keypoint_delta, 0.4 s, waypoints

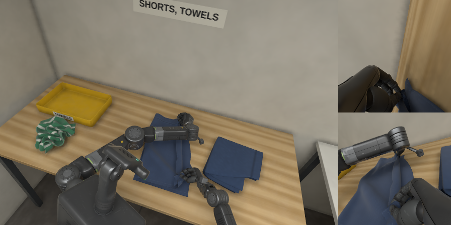R 134 959 558, -81 54 24, 29 0 96, 0, tips 16 48 120, 17 62 125, 3 58 125, -13 56 122, -28 57 109. L 148 974 941, -52 68 52, -49 26 -83, 0, tips 19 -47 121, 22 -60 126, 4 -50 122, -13 -50 122, -28 -52 109. Base. Camera 1010, 5 69 72, 100 -8 0

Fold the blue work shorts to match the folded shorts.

R498499501500501498500501498t504525485i503477491m501491496r500499500l500500500 L499499501499500501499500501t501471482i498525489m500504497r500500500l500500500 B500500500
